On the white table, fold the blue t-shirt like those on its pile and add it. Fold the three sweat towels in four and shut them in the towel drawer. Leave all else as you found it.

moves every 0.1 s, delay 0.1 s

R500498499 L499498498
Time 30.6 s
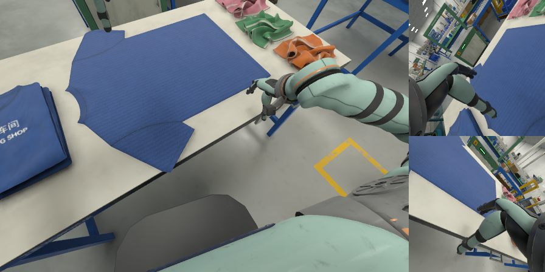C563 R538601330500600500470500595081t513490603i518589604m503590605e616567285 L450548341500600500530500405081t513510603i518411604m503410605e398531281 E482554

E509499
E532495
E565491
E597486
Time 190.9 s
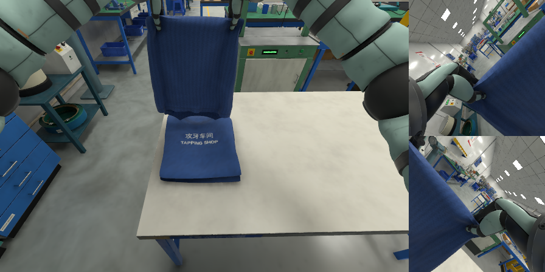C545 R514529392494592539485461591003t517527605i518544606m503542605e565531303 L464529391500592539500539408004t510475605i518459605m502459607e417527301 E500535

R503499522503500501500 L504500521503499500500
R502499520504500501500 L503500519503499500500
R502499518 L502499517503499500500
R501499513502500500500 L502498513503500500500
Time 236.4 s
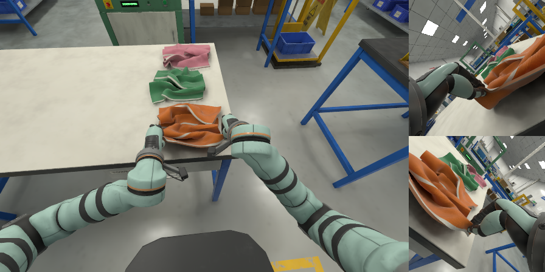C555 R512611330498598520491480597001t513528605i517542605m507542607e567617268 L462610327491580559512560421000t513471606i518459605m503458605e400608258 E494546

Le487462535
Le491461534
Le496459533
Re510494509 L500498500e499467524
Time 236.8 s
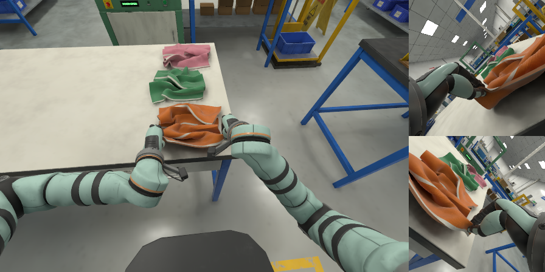C556 R512611330498598520491480597001t513528605i517542605m507542607e567617267 L462610326491580559512560421000t513471606i518459605m503458605e394591273 E494546

Re526481523 Le500484511
R500499499e535471532
Re535464535
Re531458535
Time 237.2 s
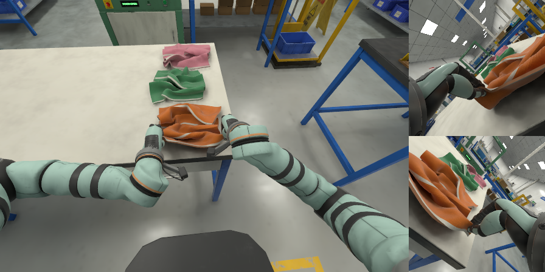C555 R512612330498598521491479597001t513528605i517542605m507542607e576610276 L462610327491581558512559420000t513471606i518459605m503458605e394583279 E494546

Re527454534
Re521450532
Re516448530
Re510447528
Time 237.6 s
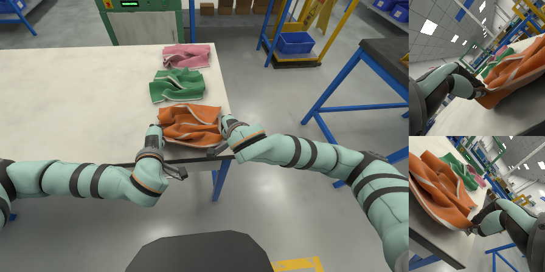C555 R512612330498598521491479597001t513528605i517542605m507542607e588591290 L462610327491581558512559420000t513471606i518459605m503458605e394583279 E494546

R500495500e505454522 L500496499
R500489502e501470513 L499490501499501500500
R500482504498500500500 L498484503497501500500
R499474506 L498476505496501499500
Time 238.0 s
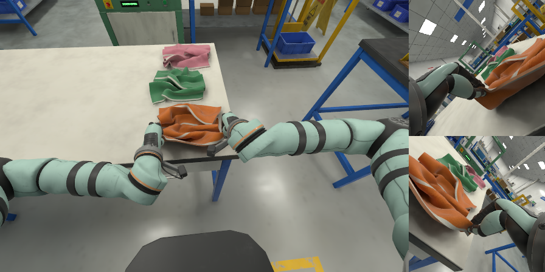C555 R512609331498598520491480597001t513529605i517542605m507542607e591572299 L462607327492582557512558419000t513471606i518459605m503458605e394582280 E494546

R499468508498499500500 L497470506495501499500e494479507
R499463509497499500500 L497465507494502499500e494474509
R499461510497500499500 L497463508493502499500e494472509
R498460510497500499500 L497462508493502499500e495471508
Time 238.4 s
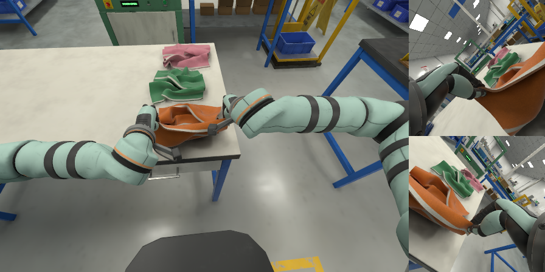C556 R512593335499599516490484598001t513528605i517542605m507542607e590560303 L460592331495587549510549413000t513471606i518459605m503458605e390570283 E494546

R498460510498500500500 L497461509493502500500e496470507
R499460509499500500500 L497460508495501500500e498471506
R499459509499500500500 L498460508496500499500e499472506
R499459509498500500500 L497460509496500499500
